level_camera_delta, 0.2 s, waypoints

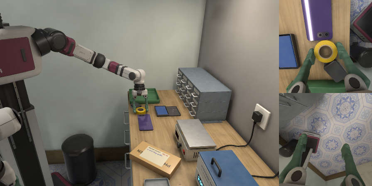R -302 424 271, 0 100 0, -65 0 -76, 100. L 9 566 1007, 6 96 -27, -97 -1 -25, 60. Camera 589, 0 41 91, 100 0 0

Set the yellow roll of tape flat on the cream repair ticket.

R500500500 L503461487500499500495
